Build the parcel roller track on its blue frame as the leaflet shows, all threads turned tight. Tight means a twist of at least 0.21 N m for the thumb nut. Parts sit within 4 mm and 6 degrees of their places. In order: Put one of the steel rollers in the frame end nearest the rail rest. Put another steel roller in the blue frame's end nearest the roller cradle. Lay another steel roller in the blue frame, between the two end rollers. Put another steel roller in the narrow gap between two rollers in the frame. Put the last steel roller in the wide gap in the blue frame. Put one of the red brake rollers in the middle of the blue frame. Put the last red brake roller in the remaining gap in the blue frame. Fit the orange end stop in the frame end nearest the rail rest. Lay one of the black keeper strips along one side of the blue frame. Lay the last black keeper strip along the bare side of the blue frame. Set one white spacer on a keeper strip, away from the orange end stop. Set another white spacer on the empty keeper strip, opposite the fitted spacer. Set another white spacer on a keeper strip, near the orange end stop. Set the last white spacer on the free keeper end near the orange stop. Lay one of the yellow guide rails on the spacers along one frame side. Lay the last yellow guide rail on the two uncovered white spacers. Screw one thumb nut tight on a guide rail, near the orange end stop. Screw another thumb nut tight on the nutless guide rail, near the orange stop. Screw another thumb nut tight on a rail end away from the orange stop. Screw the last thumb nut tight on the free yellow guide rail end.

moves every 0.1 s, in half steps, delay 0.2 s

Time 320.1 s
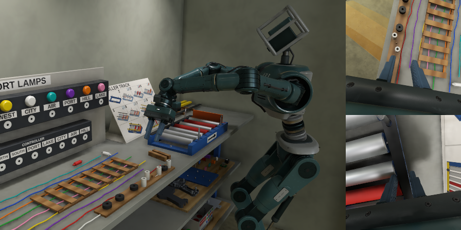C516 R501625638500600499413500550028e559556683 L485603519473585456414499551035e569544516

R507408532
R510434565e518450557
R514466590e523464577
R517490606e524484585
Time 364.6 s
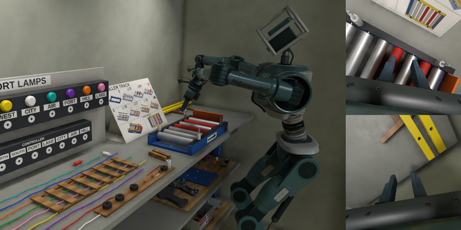C516 R549604797499600499443500582031e607551749 L518605642462591516525494597034e552545563

L484502392498476487500
L486502393500478487500
L486502393500478487500
L486502393498478487500
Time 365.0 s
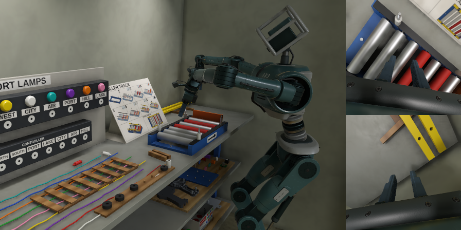C516 R549604797499600499443500582031e607551749 L515606619469595509508493599034e555545545

L486502393498478487500
L486502393500476487500
L484502392498476487500e530502445
L486502393498478487500e530500451
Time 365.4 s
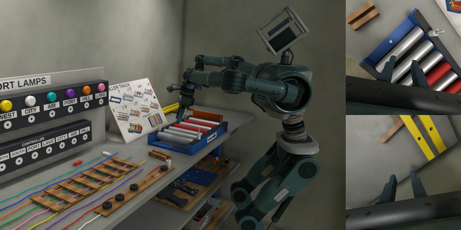C516 R549604797499600499443500582031e607551749 L512606596477597505490492599034e560547529

L486500393498478487500
L486502393500478487500
L486502393500478487500
L486504393498478487500
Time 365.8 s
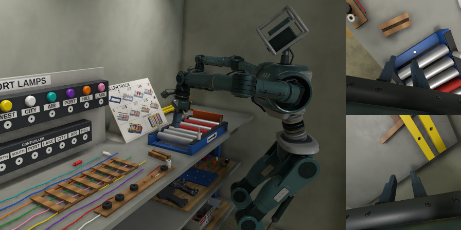C516 R549604797499600499443500582031e607551749 L509606573486599502473494596034e567548518

L487508395498478489500
L486520397500478489500
L487542406499484491500
L490562422500488494500
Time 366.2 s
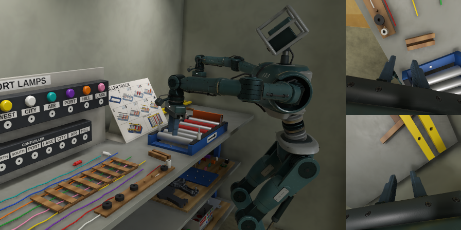C516 R549604797499600499443500582031e607551749 L505608550495600500457498590034e572550511

L491570443
L494564464498498499500
L498538482498500499500e497510501
Le499496502
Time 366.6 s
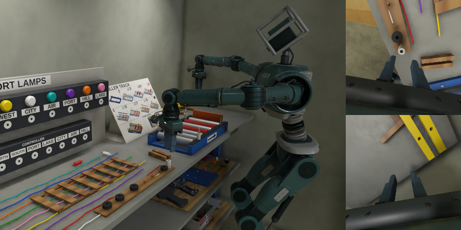C516 R549604797499600500443500582031e607551749 L503621535500600501451499587034e573556509

L500500500
hold
L499502502
L499522502
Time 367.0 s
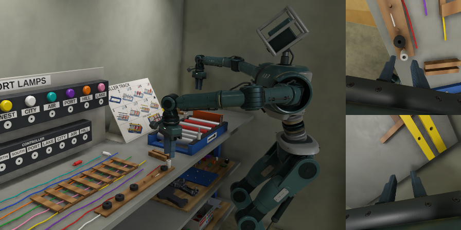C516 R549604797499600499443500582031e607552749 L503624533500600500451500587034e573557509

L497544501
L498550499
L500542500
L500524500
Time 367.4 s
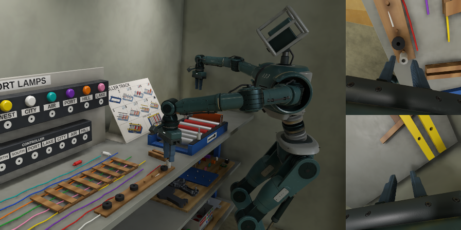C516 R549604797499600500443500582031e607552749 L503630534500600500451500587034e572559509

hold
hold
L500500500500500500473
hold
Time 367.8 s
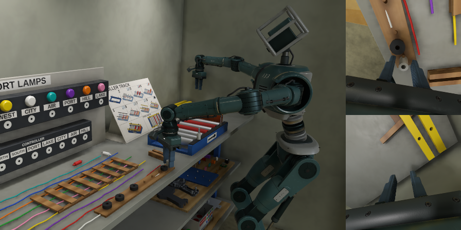C516 R549604797499600500443500582031e607552749 L503634534500600500451500587034e572561510

hold
hold
hold
hold
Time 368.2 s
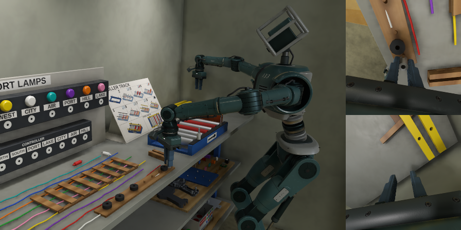C516 R549604797499600499443500582031e607552749 L503634534500600500451500587018e572561510

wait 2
L500466500
L500430500
L501402503
L504394506500502500500
L516402527500508500500
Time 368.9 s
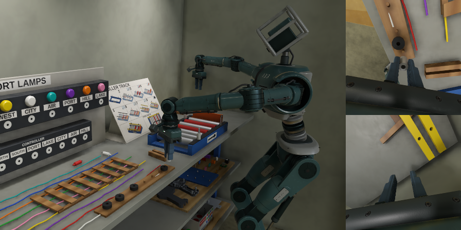C516 R549604797499600499443500582031e607552749 L503625534500600500451500587018e573558509

L530420553501514498500
L544452578501520498500
L552478591500522500500e501478503
L557494595500524500500
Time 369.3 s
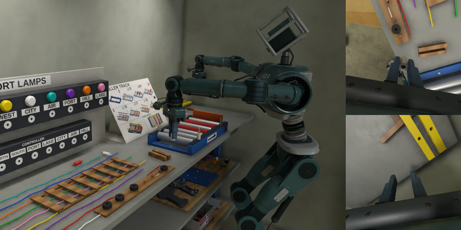C516 R549604797499600500443500582031e607552749 L507605541500600500457500590018e575551508

L558496598501524498500
L558498600501526498500
L558496600500526500500
L556496597500524500500
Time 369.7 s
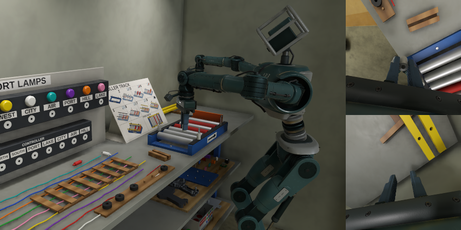C516 R549604797499600500443500582031e607551749 L520604562500600500474500597018e574548509

L556494597503524499500
L558496598503524499500e469484544
L558496600501524498500e466480554
L556496599500526500500
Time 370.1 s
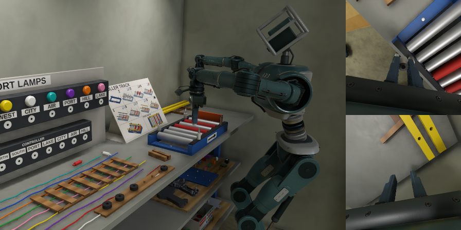C516 R549604797499600500443500582031e607551749 L532603583500600500492500600018e569546516

L556496597500526500500
L558496598500524500500
L558494598503524499500
L558496598503524499500
